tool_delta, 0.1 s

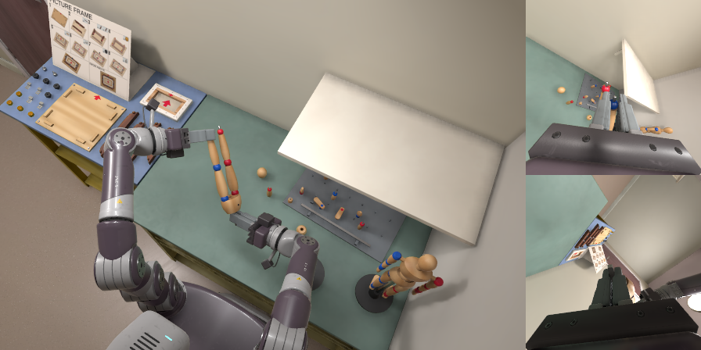R -71 994 357, -83 24 51, -54 -55 -63, 7. L -139 828 523, 82 41 39, 56 -70 -44, 16. Base. Camera 1284, 0 90 44, 100 0 0

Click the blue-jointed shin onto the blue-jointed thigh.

R502500499500500499493 L502500499500501500484 B500500500
